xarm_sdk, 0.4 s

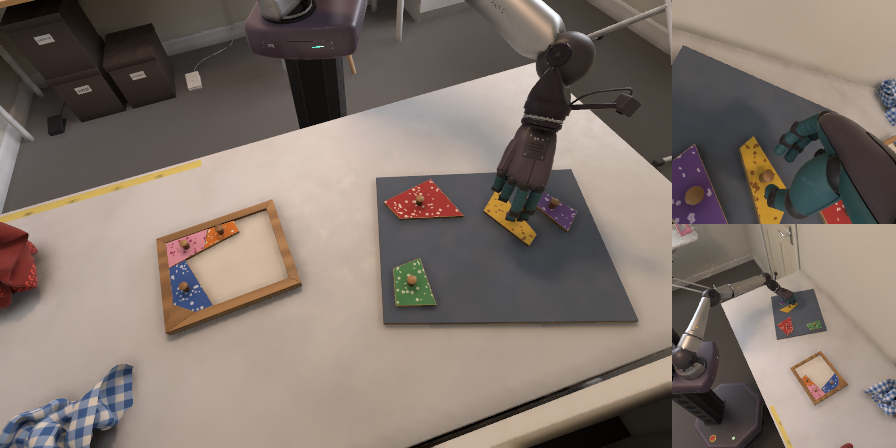R 548 529 60, 5 -1 -100, 97 -25 5, 34, tips 15 22 124, 23 70 125, 6 71 125, -10 40 66, -21 39 60. Camera 982 320 614, -53 -17 -83, -17 98 -9
arm.set_servo_cartesian([547.8, 528.8, 60.1, 177.0, -0.2, 75.6])
arm.set_gripper_position(302)
arm.move_thumb(15.3, 21.5, 124.2)
arm.move_index(23.5, 70.4, 125.5)
arm.move_middle(5.9, 70.9, 125.2)
arm.move_ring(-9.7, 40.1, 65.7)
arm.move_little(-21.4, 39.3, 59.7)

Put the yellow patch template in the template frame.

arm.set_servo_cartesian([547.9, 529.5, 39.0, 177.0, -0.2, 75.6])
arm.set_gripper_position(189)
arm.move_thumb(15.4, 27.5, 124.2)
arm.move_index(23.5, 62.1, 125.5)
arm.move_middle(5.9, 63.0, 125.3)
arm.move_ring(-9.7, 40.2, 65.8)
arm.move_little(-21.1, 39.2, 59.0)
